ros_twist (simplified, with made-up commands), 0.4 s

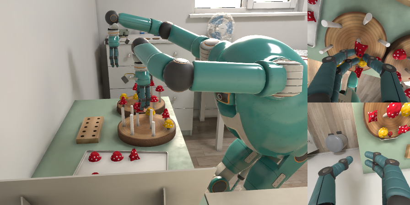R 506 -526 203, -1 0 -100, 29 96 0, 28, tips 0 -23 146, 12 22 146, -12 22 146. L 459 -100 121, 0 1 -100, 8 -100 -1, 11, tips 0 17 146, 12 -16 147, -12 -6 146. Base. Camera 677 874 528, -24 -90 -37, -96 27 -1

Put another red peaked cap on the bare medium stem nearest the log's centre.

right_twist: {linear: {x: 0.000, y: 0.000, z: 0.000}, angular: {x: 0.00, y: 0.00, z: 0.00}}
right_gripper: {position: 0.028}
right_thumb: {thumb_x: 0.000, thumb_y: 0.000, thumb_z: 0.000}
right_index: {index_x: 0.000, index_y: 0.000, index_z: 0.000}
right_middle: {middle_x: 0.000, middle_y: 0.000, middle_z: 0.000}
left_twist: {linear: {x: 0.022, y: 0.008, z: -0.002}, angular: {x: 0.00, y: 0.00, z: -0.04}}
left_gripper: {position: 0.000}
left_thumb: {thumb_x: 0.000, thumb_y: 0.000, thumb_z: 0.000}
left_index: {index_x: 0.000, index_y: 0.000, index_z: 0.000}
left_middle: {middle_x: 0.000, middle_y: 0.000, middle_z: 0.000}
cmd_vel: {linear: {x: 0.000, y: 0.000}, angular: {z: 0.000}}
